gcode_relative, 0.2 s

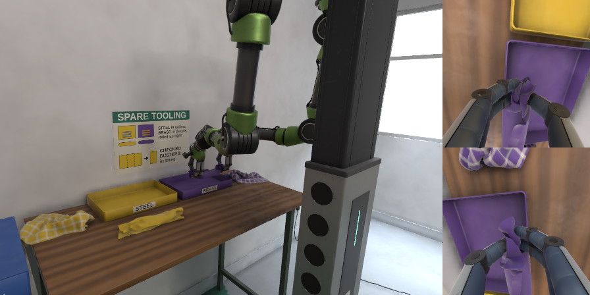R 548 -122 953, 18 0 -98, -98 0 -18, 0, tips 0 -7 145, 12 6 147, -12 8 146. L 546 59 952, 18 0 -98, 98 0 18, 0, tips 0 9 145, 12 -3 147, -12 -5 147. Base. Camera -430 777 1344, 73 -66 -21, -66 -75 4

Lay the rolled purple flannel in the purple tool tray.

T1 G91 G1 X31.8 Y3.7 Z0.4 A0.1 B-1.0 C0.0 S0.0
T2 G91 G1 X32.9 Y3.4 Z0.5 A-0.2 B-1.3 C0.1 S0.5
